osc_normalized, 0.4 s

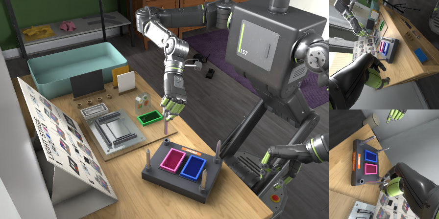R 491 -3 945, 46 -10 -88, 21 98 0, 1, tips 16 35 124, 16 57 125, 6 45 62, -10 43 56, -22 42 51. L 419 362 932, 51 4 -86, -9 100 -1, 12, tips 15 -28 124, 15 -65 125, 6 -43 74, -10 -40 66, -21 -39 60. Base. Camera 948 610 1567, -47 -64 -62, -81 59 1

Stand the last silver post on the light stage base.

[-0.009, 0.014, -0.084, 0.000, 0.000, 0.000, 0.99, 0.000, 0.000, 0.000, 0.000, 0.000, 0.000, 0.000, 0.000, 0.000, 0.000, 0.000, 0.000, 0.000, 0.000, 0.000, 0.000, -0.003, 0.001, 0.000, 0.000, 0.000, 0.75, 0.000, 0.000, 0.000, 0.000, 0.000, 0.000, 0.000, 0.000, 0.000, 0.000, 0.000, 0.000, 0.000, 0.000, 0.000, 0.000, 0.000, 0.000]
